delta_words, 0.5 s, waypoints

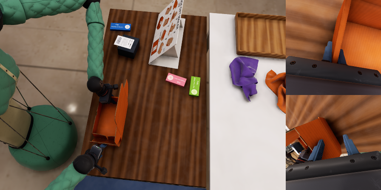R -205 1365 309, 26 83 49, -40 55 -73, 53. L -164 1454 628, 41 91 -7, -13 -2 -99, 9. Base. Camera 1480, 0 91 42, 100 0 0

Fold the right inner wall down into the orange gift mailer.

R right 7 up 11 away 35 tipnear 17 ccw 11 tipright 10 open 8 L down 7 near 3 tipaway 1 ccw 1 tipright 2 close 9 B500500501
